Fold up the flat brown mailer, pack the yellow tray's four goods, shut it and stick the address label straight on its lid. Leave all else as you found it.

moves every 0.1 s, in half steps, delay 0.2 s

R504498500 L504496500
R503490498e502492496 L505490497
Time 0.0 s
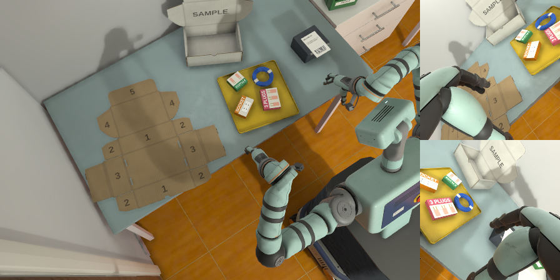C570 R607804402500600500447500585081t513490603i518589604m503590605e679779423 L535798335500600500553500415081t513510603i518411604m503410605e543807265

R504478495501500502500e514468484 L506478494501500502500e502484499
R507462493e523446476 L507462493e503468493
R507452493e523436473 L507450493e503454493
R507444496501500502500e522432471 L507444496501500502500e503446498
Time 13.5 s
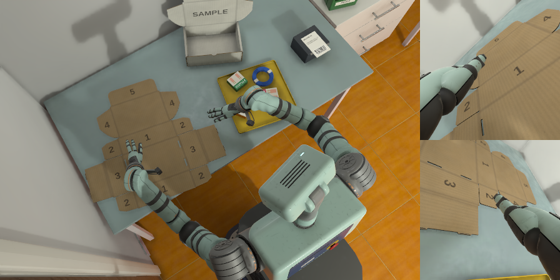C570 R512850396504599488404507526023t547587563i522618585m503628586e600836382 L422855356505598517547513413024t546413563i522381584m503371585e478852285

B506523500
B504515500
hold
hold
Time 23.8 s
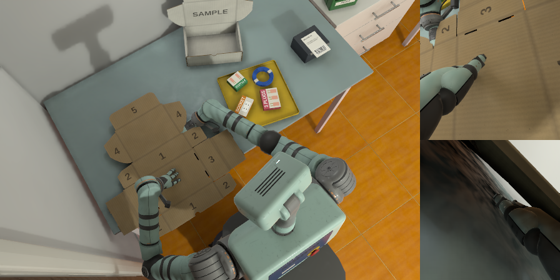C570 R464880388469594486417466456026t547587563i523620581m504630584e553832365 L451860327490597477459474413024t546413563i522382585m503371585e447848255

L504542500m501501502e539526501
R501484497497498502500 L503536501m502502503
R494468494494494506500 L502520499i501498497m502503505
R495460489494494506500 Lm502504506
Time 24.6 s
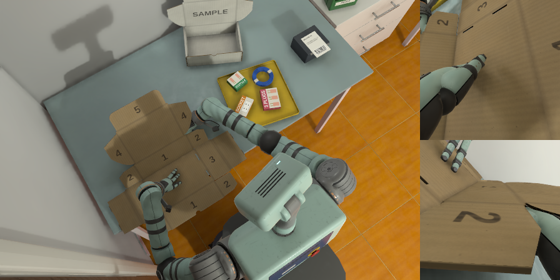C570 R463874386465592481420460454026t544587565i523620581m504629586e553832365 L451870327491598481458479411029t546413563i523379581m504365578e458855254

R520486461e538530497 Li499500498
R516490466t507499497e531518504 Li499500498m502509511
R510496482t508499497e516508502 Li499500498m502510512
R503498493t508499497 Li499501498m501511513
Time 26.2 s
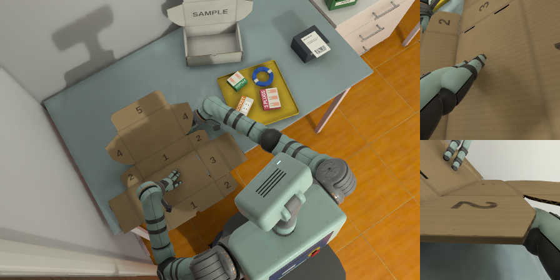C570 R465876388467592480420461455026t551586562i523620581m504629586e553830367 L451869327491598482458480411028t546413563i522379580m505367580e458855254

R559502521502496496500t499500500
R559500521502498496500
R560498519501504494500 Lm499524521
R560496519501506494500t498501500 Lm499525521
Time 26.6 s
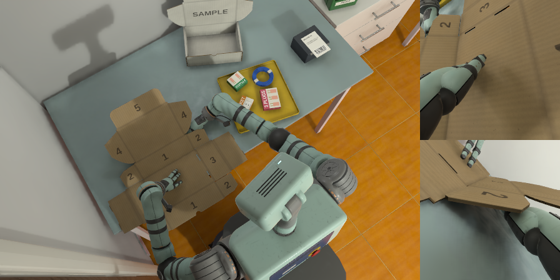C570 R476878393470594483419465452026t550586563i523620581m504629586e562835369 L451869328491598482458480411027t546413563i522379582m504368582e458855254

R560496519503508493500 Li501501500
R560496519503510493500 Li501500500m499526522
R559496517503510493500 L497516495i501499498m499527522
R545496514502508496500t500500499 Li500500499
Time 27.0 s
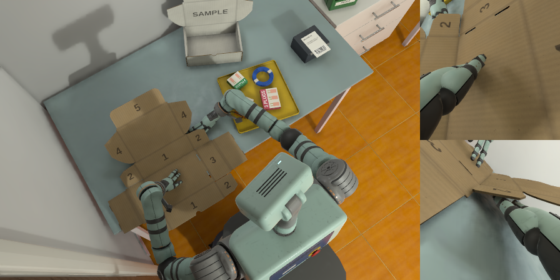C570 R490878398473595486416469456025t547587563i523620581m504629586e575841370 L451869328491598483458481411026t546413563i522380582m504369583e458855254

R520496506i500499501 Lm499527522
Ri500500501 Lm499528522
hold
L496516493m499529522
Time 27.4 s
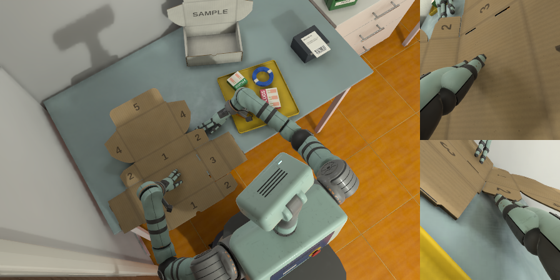C570 R499878400475596489413472460025t547587562i523620581m504629586e584843370 L452869328491598483458481411026t546413563i523380581m503369583e458856254

hold
Lm499530522
R497498499 Lm500530522
R496498500
Lm500530522
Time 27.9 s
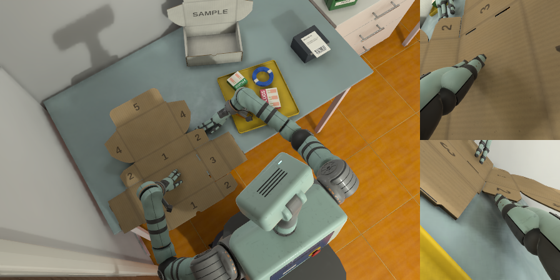C570 R499878400475596489413472460025t547587562i523620582m504629586e584843370 L452869328491598483458481411026t546413563i523380581m503370584e458856254

hold
hold
R517490475501506497500 Lm500531522
R532482451501514497500
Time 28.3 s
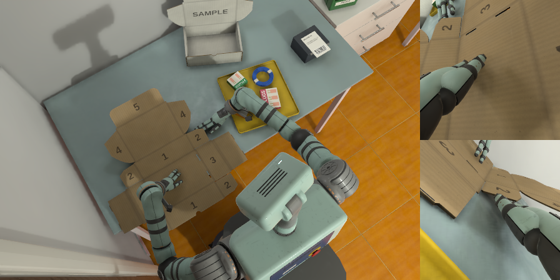C570 R499878401475596489413472460025t547587562i523620582m504629586e584843370 L452869328491598483458481411025t546413563i523380581m503370585e458856254

R530474443501516497500
R519468445501514494500
R510460449502514489500
R503454453505514485500
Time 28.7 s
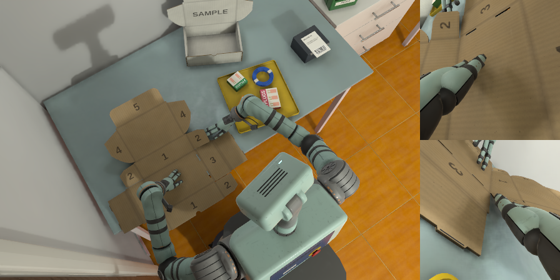C570 R505874391476597492408475469025t547587562i522620582m504629586e594848366 L452869328491598483458481411025t546413563i523380581m503371585e458856254

R496456453504514483500i501500500
R487458451502516482500
R479462449501516480500
R469468449503516479500i501500499
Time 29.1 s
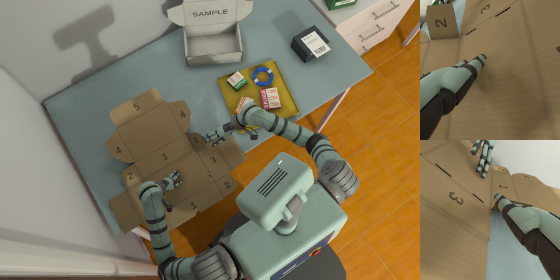C570 R506865381487599498403487479025t547587562i522619583m504629586e599847367 L452869328491598483458481411025t546413563i523380581m503371585e458856254

R462478448503516479500
R456486450500518478500i500502498m501497502e429484508
R450498456499520477500i500502498e420484502 Lm501530522
R447508463501520476500m502500500e420480497
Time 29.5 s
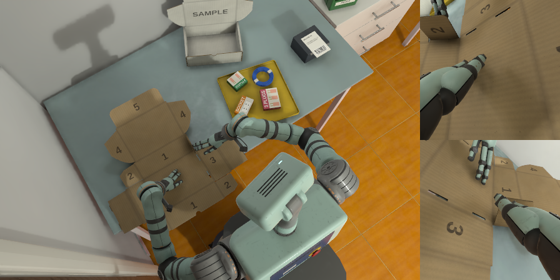C570 R499859370503600501400503492024t547587562i523619582m503628587e590843372 L452869328491598483458481411025t546413563i523380581m503371585e458856254

R449522480499516479500i500501499m501503497
R456530495499510487500i500501498m501503496
R473520499500506493500i500501498m501503496 Lm500531522
R493502497
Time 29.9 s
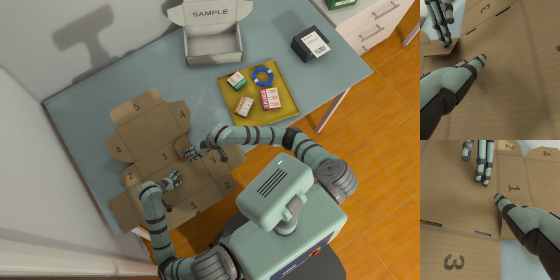C570 R489863364519598499402519505025t547587562i522620582m504628587e573839371 L452869328491598483458481411026t546413563i523380581m504370584e459855254

R515480493500498504500m500501499 L492516495484506505500
R532460487500496507500 L487516499484514505500
R551450479500496507500 L484518501484520505500
R565450475500494507500i500500501 L482518502485522507500
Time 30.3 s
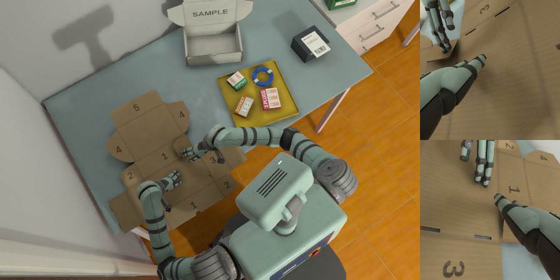C570 R489861363519598499402519506026t547587562i522621581m504630584e571838371 L451869328491598484455481413025t546413563i523380581m504371585e458855254

R572458468499492510500m500499501 L482518502485522507500
R571472459497490514500m500499502e565520498 L482518502485522507500e482488524
R561502444496488519500e573548465 L481518503484522508500m501529521e483488525
R553530430495484525500e582568432 L482518505484522508500
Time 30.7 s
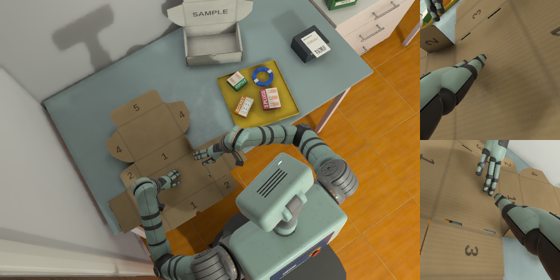C570 R503852357511599500401511501026t547587562i523621581m504630584e582839374 L448869330488598486442481421025t546413563i523380581m503371585e455853257

R548544424495484529500 L482518505487522509500
R545546423495484529500 L481518503485522510500
R545546423495484529500 L481518503485522510500m501528520
R544546424496482531500 L481518503486522511500m502528521
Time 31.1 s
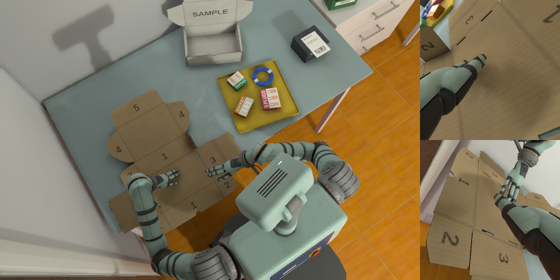C570 R515859342490599497401490490025t547587562i522621582m504629586e601852361 L445869332486598489429482432025t546413563i523380581m503372586e453851261

R544548424496482531500
R539550427495484529500 L492518495488504510500
R520562442494490528500 Lm503529521
R497574459493492526500 Lm503528521
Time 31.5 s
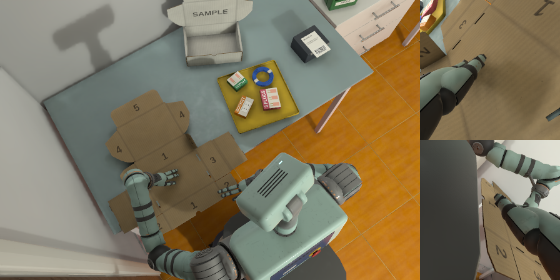C570 R524869325468594492408467478025t547587562i522621582m504629586e625856340 L443869334484598490422481441025t546413563i523380581m502371585e450849264

R480584473495496525500
R471584485495500522500 Lm504528521
R480552494496500512500
R493516500498500504500 L493518493m504528520
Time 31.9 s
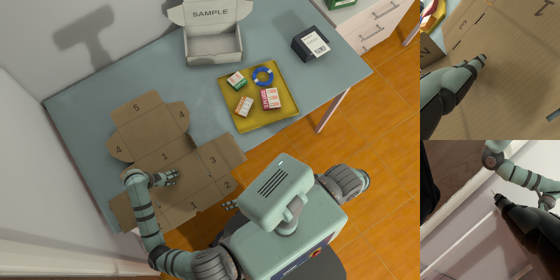C570 R523887316451586486417449476025t547587562i522621582m504629586e635853333 L443869334484598490422481441025t546413563i523380581m502371586e450849264

hold
hold
hold
hold
R474498505e480512494 Lm504529521
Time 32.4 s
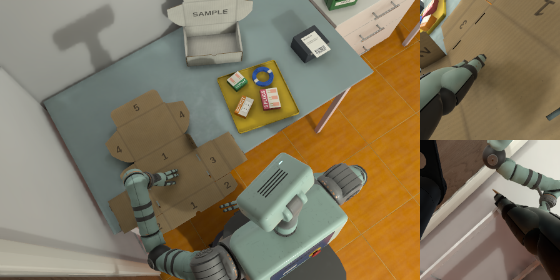C570 R521891316448584485419446477025t547587562i522621582m504629586e633853337 L443869334484598490422481440025t546413563i523380581m503371585e450849264

R452498510e457522497
R444500513e450522504
R447496513e453520504
R462478508
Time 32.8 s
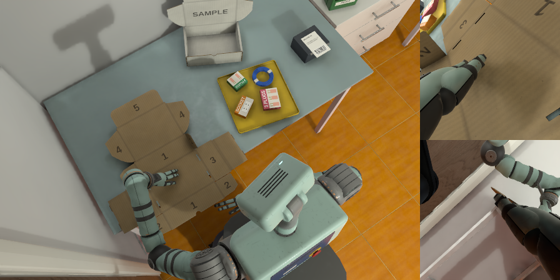C570 R514891317448584485419446477025t547587562i522621582m504629586e628856337 L443869334484598490422481440025t546413563i523380581m503371585e450849264

R479460504501500497500
R491450501501500494500m500498502
R498446504505500492500
R498448511503500491500m500499500
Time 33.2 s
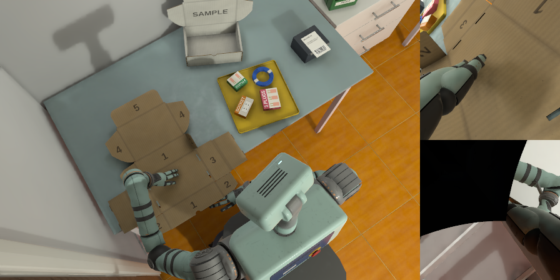C570 R508886319449585485419447477025t547587562i522621582m504629586e621859336 L443869334484598490422481440025t546413563i523380581m504371585e450849264

R494448516502500489500m500501498
R490452521504500488500m499502497 Lm504530521
R486454526504500488500e463502524
R483458532503500486500m498504495
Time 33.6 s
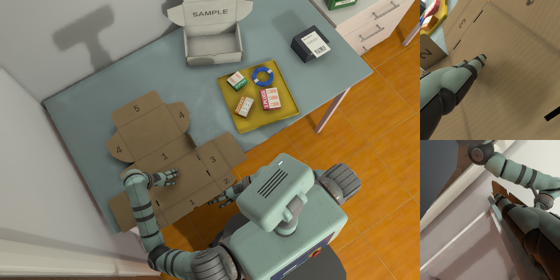C570 R507875322455589487415454475024t547587562i522621582m505626589e618860336 L443868334485598491422482440025t546413563i523380581m503371585e450849264

R482462535504500483500m498505495
R480468539504500481500m498505495
R478474543506502480500m496504495
R476480544506502480500m495504495
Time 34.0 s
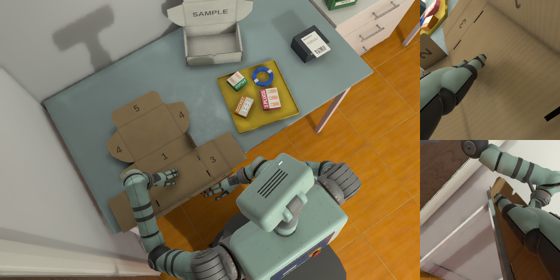C570 R505868329466593490410464473024t547587562i522621582m507627588e609860344 L443868334485598491422482440025t546413563i523380581m503371585e450849264

R475488547506502480500m492505494 Lm504530521
R475500547506502477500m491506492e450476544
R479508537505502478500
R497502502499504498500m490504494 Lm504529521
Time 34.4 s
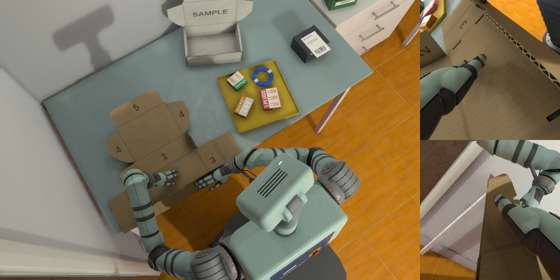C570 R500865339481598495406481472025t547587562i522621582m509628587e598855356 L443869334484598490422482440025t546413563i523380581m503371586e450849264

R517494463492504522500m492503496
R527500442491502530500m492502497 Lm504529521
R530514440491502530500
R529526445491500527500m496501499
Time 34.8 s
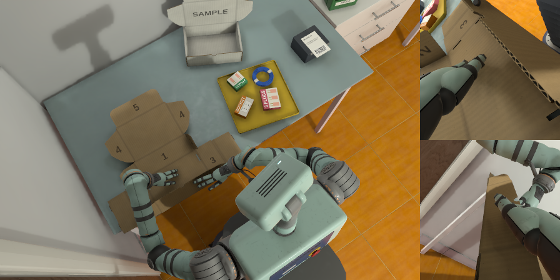C570 R501865336477597493407476473027t547587562i522621582m503632581e597855356 L443869334484598490422482440025t546413563i523380581m504371585e450849263

R532530453494500520500m497500501 Lm504529521
R556514476499496503500m501498504e566494474
R583494499505492485500m504496506e565474515
R592488521506492480500m505496505e568460542
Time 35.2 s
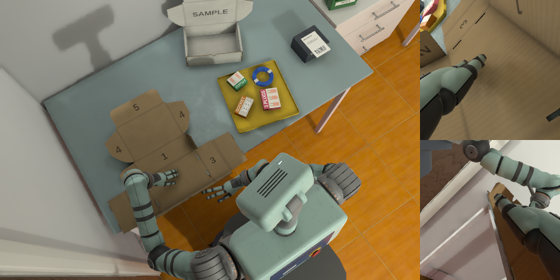C570 R508870325461591489412459474027t547587562i522621582m498633579e613860341 L443869334484598490422481440025t546413563i523380581m504371585e450849264

R589488535504494481500m504497503e572448549
R588488543505496482500
R585486550505498482500e574436530 Lm504528521
R575486554504498483500e540504436
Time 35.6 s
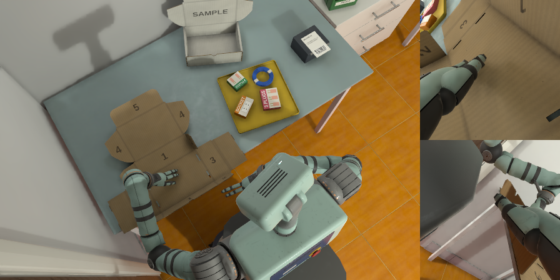C570 R529868331473596491410472468025t547587562i522621582m503629586e629852347 L443869334484598490422481440025t546413563i523380581m504371585e450849264

R567486559505498482500e486568364
R543482570509500477500e454552444
R512478578510500475500e459502565
R495482555507500481500e476486577
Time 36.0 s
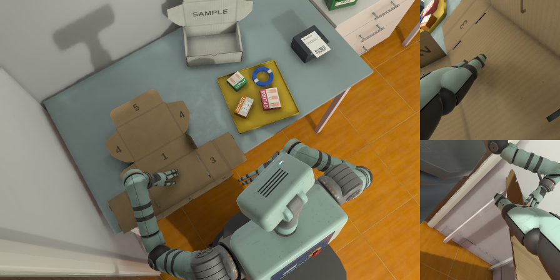C570 R545865343485599494407484466025t547587562i522621582m504629585e637851335 L443869334484598490422481440025t546413563i523380581m503371586e450849263

R497492521
hold
hold
hold
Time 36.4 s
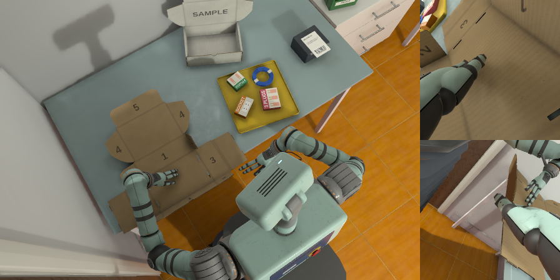C570 R546863352495600498406495466025t547587562i522621582m504629585e631851345 L443869334485598490422482440025t546413563i523380581m505371585e450849264

hold
R482516464494498487500
R464530430491496475500e450516523
R452518445500502481500e436520520
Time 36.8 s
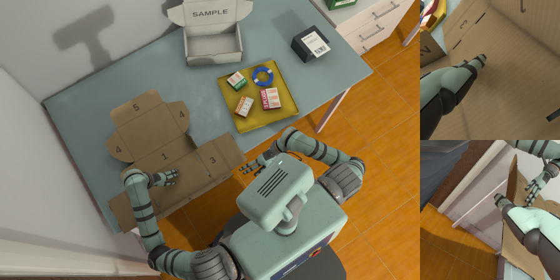C570 R545864351496600498406496466025t547587562i522621582m504629585e631851345 L443869334484598490422481440025t546413563i523380581m504371586e450849264

R446500475507510493500e439518516 Lm504528520
R454490503511510498500e450508518
R464484526508506502500e461500525 Lm504529520
R468480540501500502500e466488539
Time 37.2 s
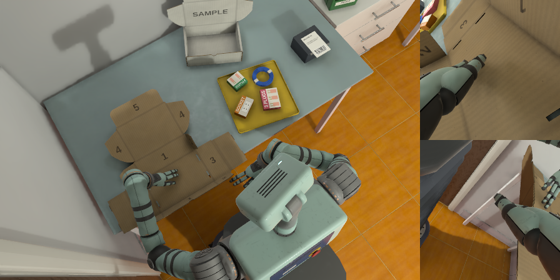C570 R536867342508600499405507469025t547587562i522621582m504629585e619855349 L443869334484598490422482440025t546413563i523380581m504371585e450849264

R466476543492496498500e462480551
R458472534481498493500e449472557
R448470519474502489500e440470555
R442472499472504487500e434474545
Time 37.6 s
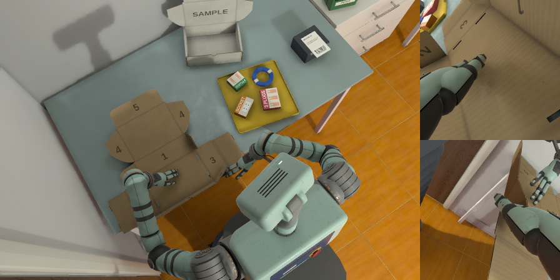C570 R528863350509600496405507468025t547587562i522621582m505628586e610853357 L443869334484598490422481440025t546413563i523380581m504372586e450849264

R444476484474506486500m498502498e435478532
R449480469474506486500e439484520 Lm504528520
R454486458476506485500m499503498e444490510
R463494450476506485500
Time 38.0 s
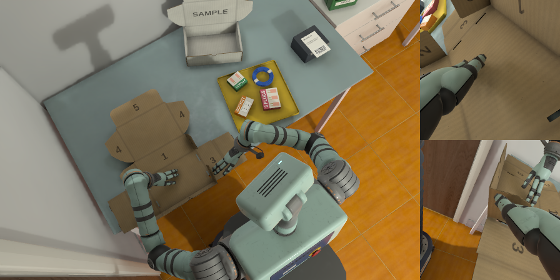C570 R517857349520595476406512469024t547587562i522621582m503627587e596846368 L443869334484598490422482440025t546413563i523380581m504372586e450849264

R473502444479506485500i500501498
R485514443486504490500m501500500
R495518451i500498502m501499501 Lm504528520
R499492484501500502500i501502497
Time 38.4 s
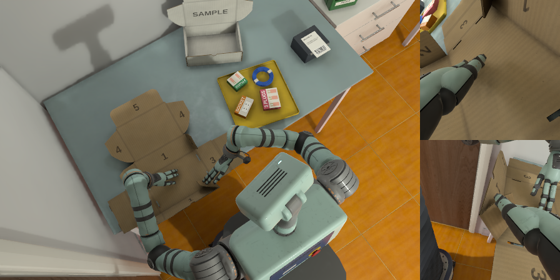C570 R510857337529587460406518471025t547587562i522619583m503630585e586845369 L443869334484598490422482440025t546413563i523380581m504371586e450849263

R502462522506498506500i502503495e499482520
R506450539508502512500i502504494e508480523
R513448542511506517500i502503494e525486520
R520450542512510523500i500500499
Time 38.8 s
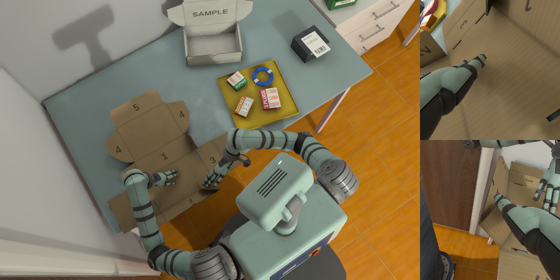C570 R511854337526588461406516471024t547587562i522619584m504629586e585845369 L443869334484598490422482440025t546413563i523380581m504371586e450849263

R528458539513514527500 Lm504527520
R539486527515516526500
R550514515514516525500i500503496e578548440
R556528509512516523500e583556415 Lm504527521
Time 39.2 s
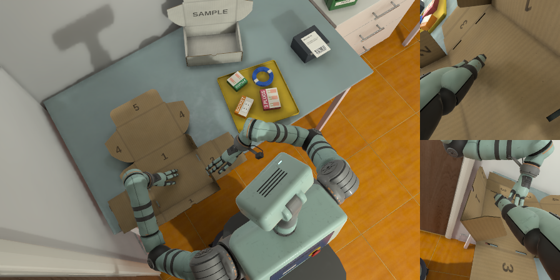C570 R515845346506595468402500481023t547587562i522617585m504629586e593844371 L443869334484598490422482440025t546413563i523380581m504371585e450849263

R555530507512514523500e582552399
R552536507511510524500 Lm504527521
R551544505506508524500 Lm504526520
R549558499505510526500 Lm504527521
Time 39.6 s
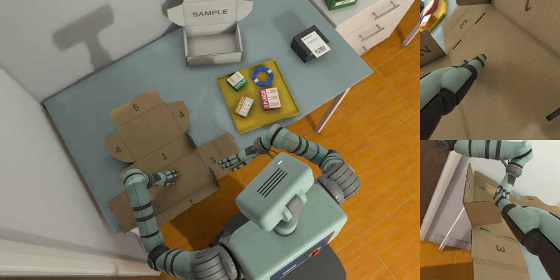C570 R527851349484596478402482491024t547587562i522618584m504629586e611855353 L443869334484598490422481440025t546413563i523380581m504371585e450849263

R547566491506514524500e547514329
R537556488509516518500e524502346
R527542487510518512500i500499500 Lm504527520
R522534490510518508500 Lm504528520
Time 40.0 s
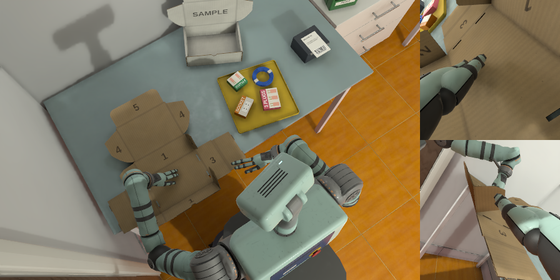C570 R537863348464592484407464499024t547587562i522618584m504629586e625860320 L443869334484598490422481440025t546413563i523380581m504371585e450849263

R524532489509518506500e515478416 Lm504527520
R527532490509518503500i500504495e526470430
R527530490510520501500e527466439
R527528490509520499500e526464445
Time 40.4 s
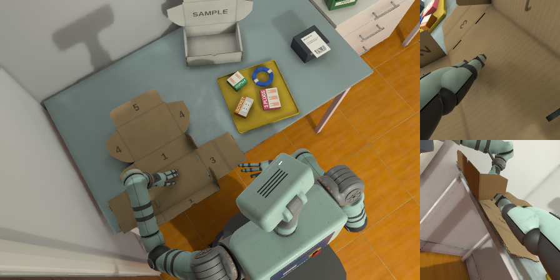C570 R543872346457590496410457509023t547587562i522616587m504629586e628857297 L443869334484598490422482440025t546413563i523380581m504371585e450849264

R526526488509518499500e523466452 Lm504527520
R515516493506512498500e515480471
R503504498e503494491
hold
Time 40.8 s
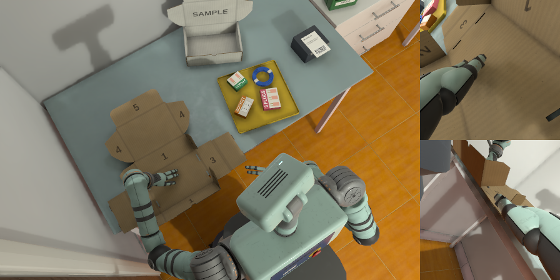C570 R549878345457590508412456519024t547587562i522618585m504629586e634849284 L443869334484598490422481440025t546413563i523380581m503371585e450849264

hold
R489536502500504500500e498504504
R478566507500510500500e492510510
R465546520502508499500e482522524
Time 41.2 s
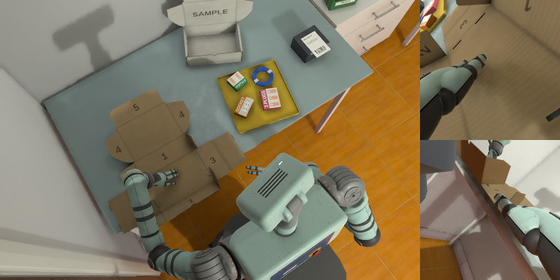C570 R549879345457590509412456520024t547587562i522618585m504629586e634848283 L443869334484598490422481440025t546413563i523380581m504371585e450849264

R456512531e478530543
R460488531e479528542
R470472524500498500500e479522530
R479456516500496500500e486516526 Lm504527519
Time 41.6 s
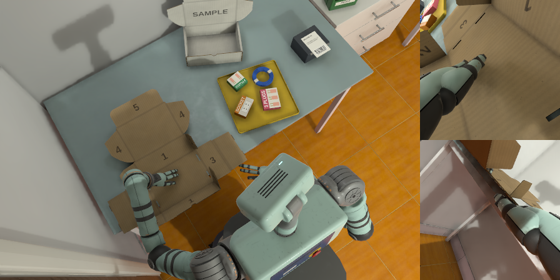C570 R541887350458590512413457523024t547587562i522618585m504629586e631853289 L443869334484598490422481440025t546413563i523380581m504371585e450849264

R488444510500492500500m500501499e495512529
R485442510500488500500
R476444511500484500500m499501498 Lm504527520
R469448511500480500500m499501498 Lm504528520
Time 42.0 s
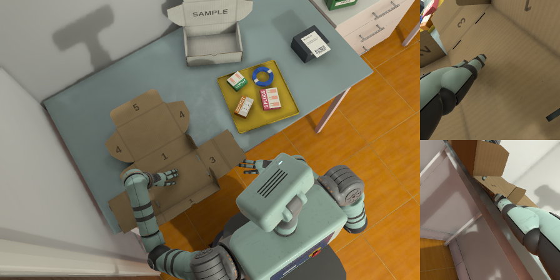C570 R537878353458590509412457519024t547587562i522618584m504629586e628856296 L443869334484598490422481440025t546413563i523380581m504371585e450849264

R463450509501478502500
R458452506500478500500i501503496
R456456502500478500500e468510583 Lm504528520
R452460500500476500500i501503495e462506577
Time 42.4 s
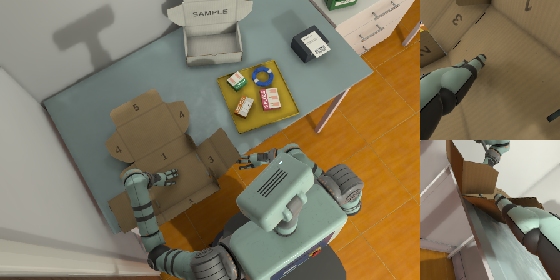C570 R530867355457590503410456506024t547587562i522618585m503628586e626860312 L443869334484598490422481440025t546413563i523380581m504371585e450849264

R449464495498476501500m501501499e457502578 Lm504528521
R446472490498476501500i500500499e455500570
R444480486500476500500e451498560
R443486485500476500500e447496554 Lm504528521
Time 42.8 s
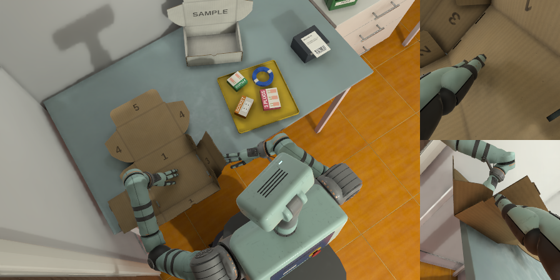C570 R520859355457590495410457490024t547587562i522619584m503628586e618861330 L443869334484598490422481440025t546413563i523380581m504371585e450849264

R450490485500476500500i500503496e453494545
R493496500
R540500514500496500500m501501499
R563506512
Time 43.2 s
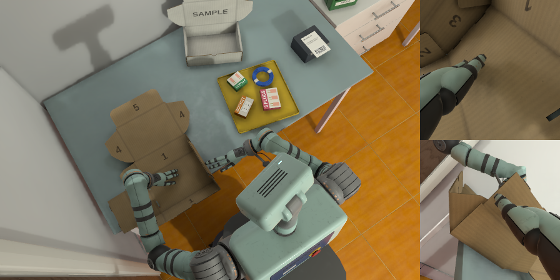C570 R509857352459590488414457474023t547587562i522617585m503629586e607860342 L443869334484598490422481440025t546413563i523380581m504371585e450849264

R564512504e560494475
R561518494
R555516481
R529500460503496493500
